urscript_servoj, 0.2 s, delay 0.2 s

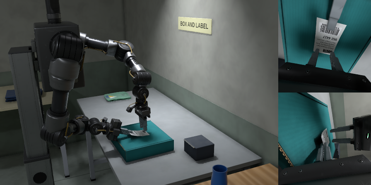R joints -17 -6 -52 87 50 -4 -95, 375 5 89, 93 4 -38, 38 2 93, 0. L joints 75 -3 -120 79 -59 -12 -3, 460 11 102, 4 0 -100, -5 100 -1, 36. Torso joints 933. Base. Camera -38 -1381 781, 31 90 -30, 94 -34 -4
servoj([-0.2918, -0.1127, -0.9118, 1.5138, 0.8741, -0.0619, -1.6523]) # right
rq_move(255) # right
servoj([1.3170, -0.0586, -2.0896, 1.3818, -1.0239, -0.2011, -0.0547]) # left
rq_move(171) # left
set_torso([0.933])
set_base([0.000, 0.000, 0.0000])

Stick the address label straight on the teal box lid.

servoj([1.3028, -0.0641, -2.0975, 1.3606, -1.0137, -0.2050, -0.0669]) # left
set_base([0.000, 0.000, -0.0001])
